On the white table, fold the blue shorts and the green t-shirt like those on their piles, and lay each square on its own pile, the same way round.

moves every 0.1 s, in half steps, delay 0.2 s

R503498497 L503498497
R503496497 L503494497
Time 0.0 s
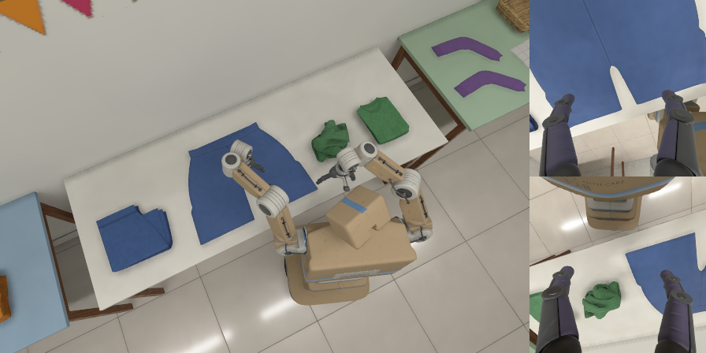C571 R569814352500600500401500490126t500426646i500574647e625777334 L473826366500600500599500510126t500575646i500426647e502769317

R503490497e495500506 L503488497e495494503
R503482497e494494510 L503480497e497486503
R503474497e493484508 L503474497e497478503
R503468497e495476503 L503466497e493474502
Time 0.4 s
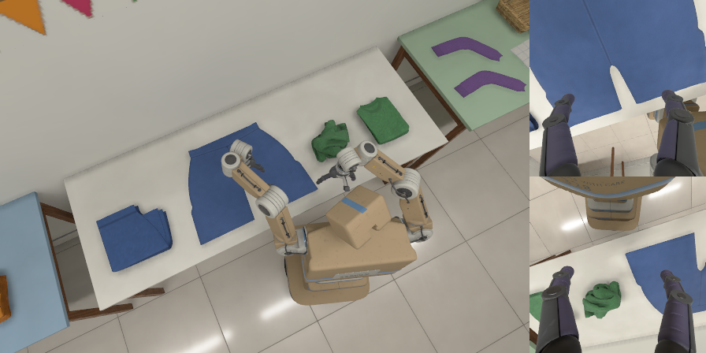C571 R569812351500600500400500490126t500426646i500574647e625776335 L473825366500600500599500510126t500575646i500426647e502768316

R503460497e496468499 L503458497e492466501
R503454497e496464499 L503452497e490462499
R504448498502500501500e494462500 L501446498e486460495
R504444498e493464499 L501442498502500501500e480460493
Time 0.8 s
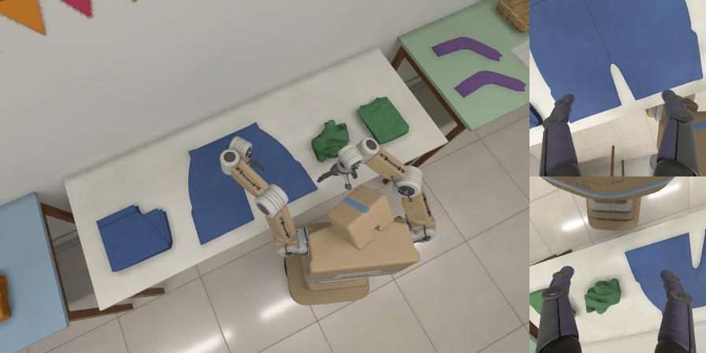C571 R569805351500600500400500490126t500426646i500574647e625771335 L473817366500600500600500510126t500575646i500426647e501762316

R503448497e494464498 L503448497e486462495
R503458497e494466498 L503458497e492466501
R504456498e495464496 L503458500e492464501
R504458495e497462495 L503460500e494464500
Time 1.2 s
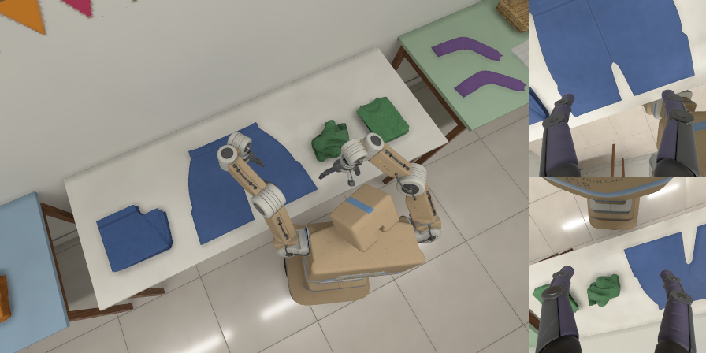C571 R569794351500600500400500490126t500426646i500574647e624762334 L473806366500600500600500510126t500575646i500426647e499753314

R504458493503500500500e497462495 L503460497e496464502
R504454493e495460493 L503456497e492464501
R502454491503500500500e497460495 L503458497e492464501
R502454491e497460495 L503458497e496464502
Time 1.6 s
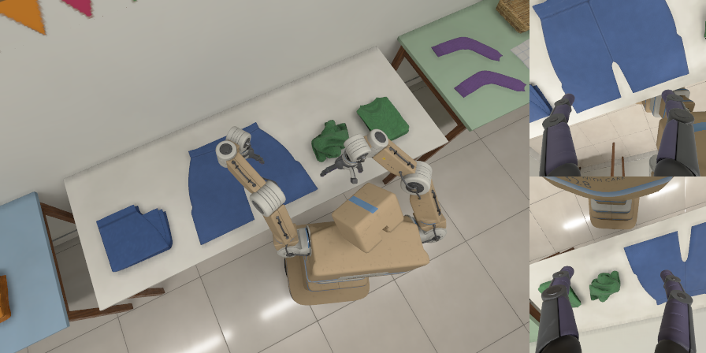C571 R569785351500600501401500490126t500426646i500574647e624753332 L473798366500600500600500510126t500575646i500426647e498745313

R505456491503500500500e498460496 L503460497e496464502
R505452491e498460496 L504456498e492464501
R504452493502500501500e498460496 L504458498e492464501
R504454493502500501500e498460496 L501458498e494462500
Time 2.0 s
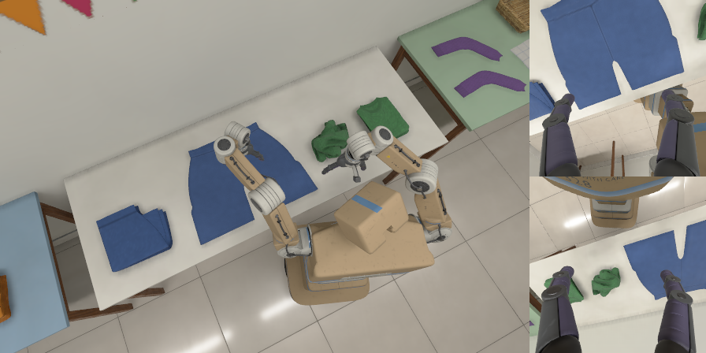C571 R569775349500600503400500490126t500426646i500574647e624744330 L473789366500600500600500510126t500575646i500426647e498736312

R504456493503500500500e498462496 L501458498e496464502
R504456493e495462496 L503460497500500500500e496464502
R502456491502500501500e497460497 L503460497e496462502
R504454493502500501500e497460497 L504456498e494462500
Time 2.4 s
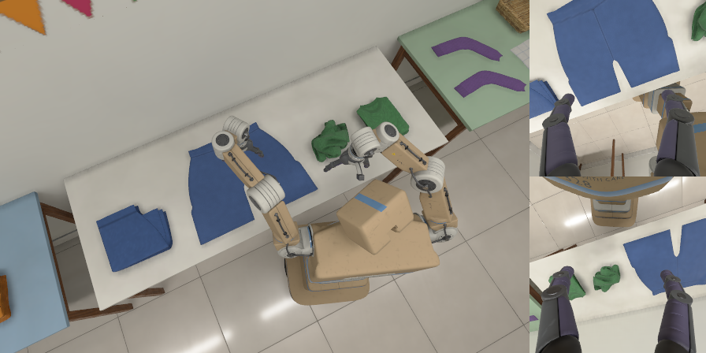C571 R569765348500600504400500490126t500426646i500574647e624734329 L473781366500600500600500510126t500575646i500426647e497728312

R504454493503500500500e497460497 L504456498e496462502
R504452493e497460497 L503456497e495462503
R504452493502500501500e497460497 L503456497e495462503
R504452493502500501500e498460499 L504454498e494462500
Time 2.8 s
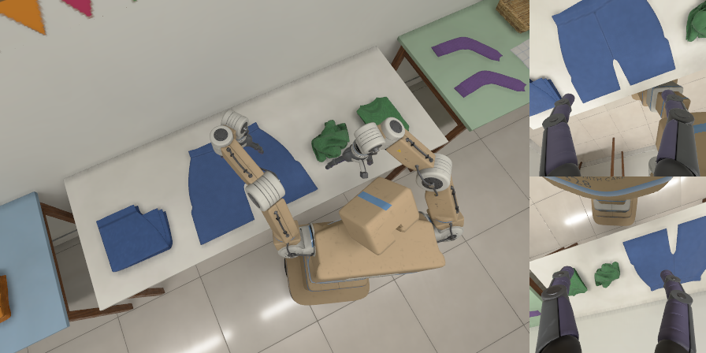C571 R569756347500600506400500490126t500426646i500574647e625725327 L473772366500600500599500510126t500575646i500426647e497719312

R505456494e496462499 L504456498e496462502
R504456495e496462499 L503458497e497462503
R504458495e497460497 L501460498e497462503
R502456494503500500500e497460497 L501458498e497462503
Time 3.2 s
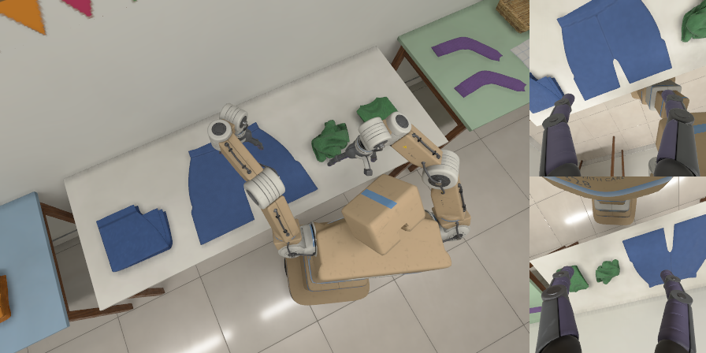C571 R569746346499600506400500490126t500426646i500574647e625716326 L473763366500600500600500510126t500575646i500426647e497710311

R504454493e496460499 L503456497e499460502
R504454493e497460500 L503456497e499460502
R504456495e499462502 L503458497e497462503
R505458497e497462500 L504458498e496462505
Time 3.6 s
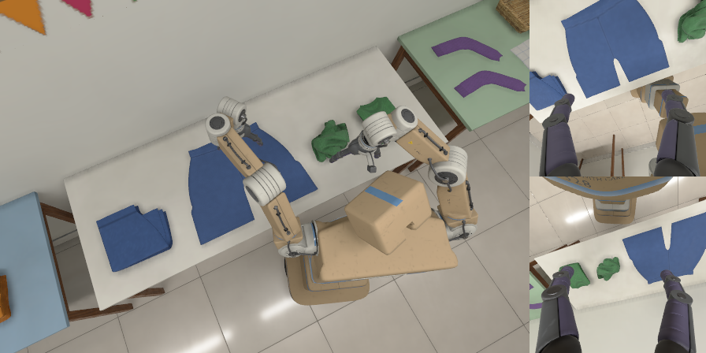C571 R569737346499600507400500490126t500426646i500574647e625706325 L473754366500600500600500510126t500575646i500426647e497701311

R504462495502500501500e499460502 L504460498e498462506
R504468495e500460500 L503468497e503462508
R504476495e498472499 L503476497e502474507
R505486497e496488502 L503484497e496488505
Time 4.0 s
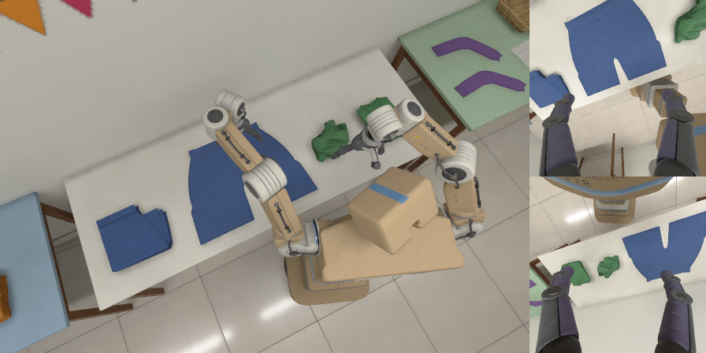C571 R569728345499600508400500490126t500426646i500574647e625697325 L473746366500600500599500510126t500575646i500426647e497693312

R503492497e495500503 L503492497e495498503
Re495504503 Le496502502
hold
hold
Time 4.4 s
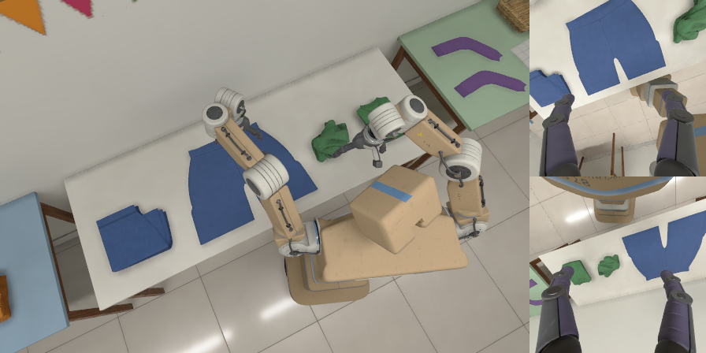C571 R569726345499600508400500490126t500426646i500574647e625693324 L473744366500600500599500510126t500575646i500426647e498688312

hold
hold
B500500505
B500500515
B500500526
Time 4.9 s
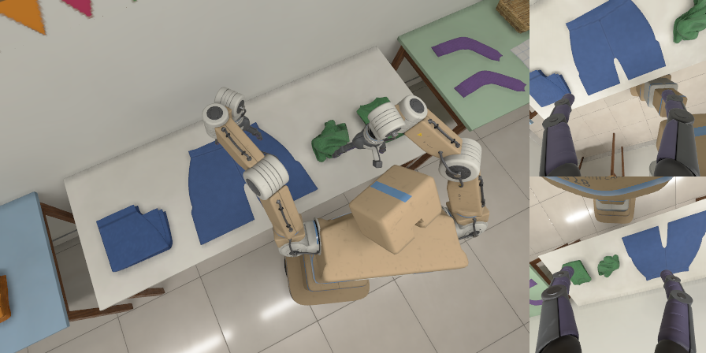C571 R569726345499600508400500490126t500426646i500574647e625693324 L473744366500600500599500510126t500575646i500426647e498688312

B500500536
B500500546
B500500555
B500500561
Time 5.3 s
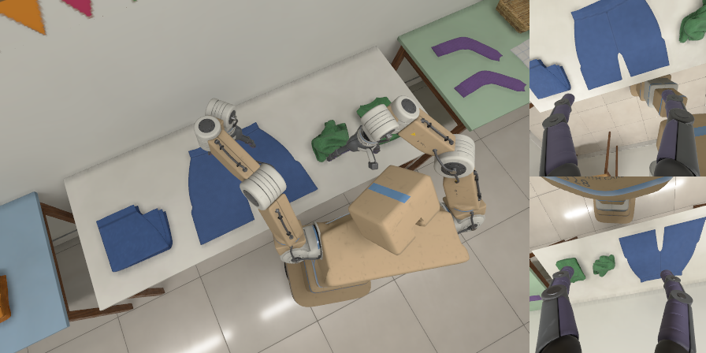C571 R564726343498600508402500481126t500426646i500574647e622693327 L466744356500600500598500519126t500575646i500426647e496688305

B500500568
B500500573
B500500577
B500500579
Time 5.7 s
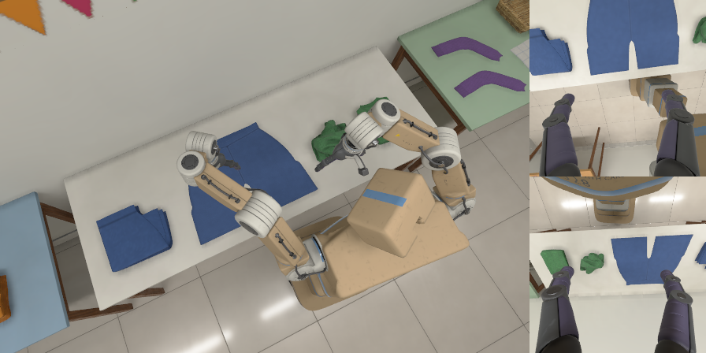C571 R552726338497600507407500463126t500426646i500574647e614693332 L454744331500600500593500538126t500575646i500426647e494688288

B500500579
B500500579
B500500576
B500500572
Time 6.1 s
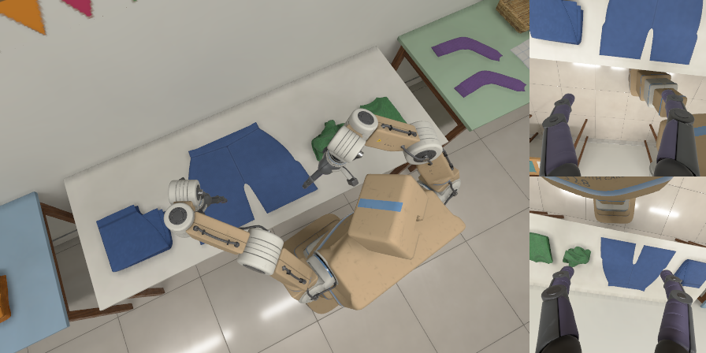C571 R541726328495600506419500442126t500426646i500574647e602693337 L447744298500600500581500558126t500575646i500426647e495688266

B500500566
B500500558
B500500549
B500500540
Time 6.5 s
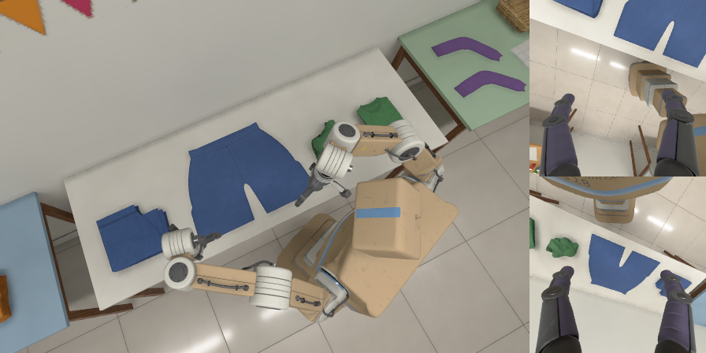C571 R532726317494600505433500426126t500426646i500574647e590693339 L447744268500600500567500574126t500575646i500426647e501688246

B500500530
B500500520
B500500510
B502503502
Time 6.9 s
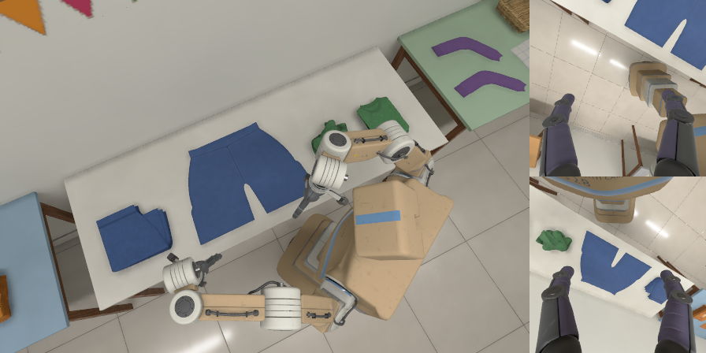C571 R529726310493600505441500419126t500426646i500574647e583693339 L449744252500600500558500581126t500575646i500426647e507688236

B507508499
B513515499
B518522500
B523528500
